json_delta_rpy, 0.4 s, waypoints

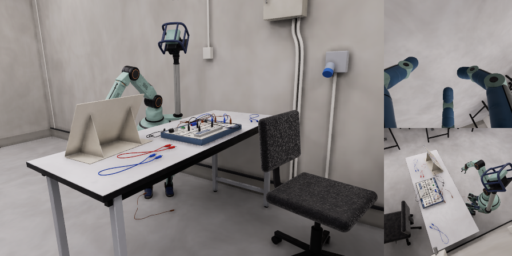R 443 -411 628, 22 -34 -91, 53 -74 41, 57, tips 0 -59 146, 22 12 146, -21 13 147. Base. Camera 2370 63 1174, -97 11 -23, 12 99 -3

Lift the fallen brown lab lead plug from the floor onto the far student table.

{"arm": {"position": {"x": -34.7, "y": 92.1, "z": -104.1}, "rotation": {"roll": 11.2, "pitch": 9.8, "yaw": -5.2}, "thumb": {"thumb_x": 0.0, "thumb_y": 0.1, "thumb_z": 0.8}, "index": {"index_x": -0.3, "index_y": -0.3, "index_z": -0.1}, "middle": {"middle_x": 0.4, "middle_y": -0.1, "middle_z": -0.1}}, "base": {"forward": 0.1, "left": 0.0, "turn_left": 0.0}}
